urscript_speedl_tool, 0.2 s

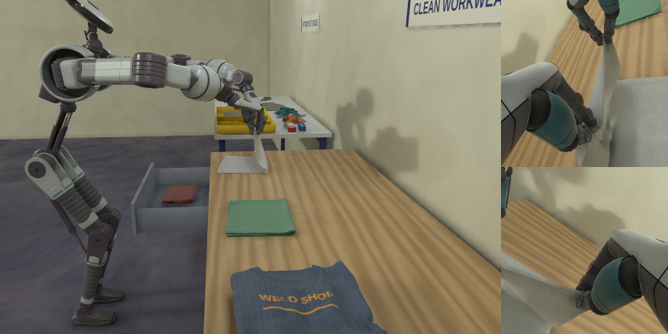R 27 413 1955, 21 98 1, 97 -21 8, 0, tips 20 45 155, 27 62 154, 6 61 155. L 14 427 2167, 2 100 -3, -59 3 81, 0, tips 17 -44 153, 34 -59 154, 6 -66 155. Base. Camera 1417, 0 29 96, 100 0 0

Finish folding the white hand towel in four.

speedl(in_tool([0.016, -0.107, 0.041, -0.20, -0.06, 0.05]), a=5) # right
rq_move(255) # right
set_thumb([0.000, 0.000, 0.000]) # right
set_index([0.000, 0.000, 0.000]) # right
set_middle([0.000, 0.000, 0.000]) # right
speedl(in_tool([0.053, 0.056, 0.061, 0.02, 0.01, 0.23]), a=5) # left
rq_move(255) # left
set_thumb([0.000, 0.000, 0.000]) # left
set_index([0.000, 0.000, 0.000]) # left
set_middle([0.000, 0.000, 0.000]) # left
set_base([0.000, 0.000, 0.00])
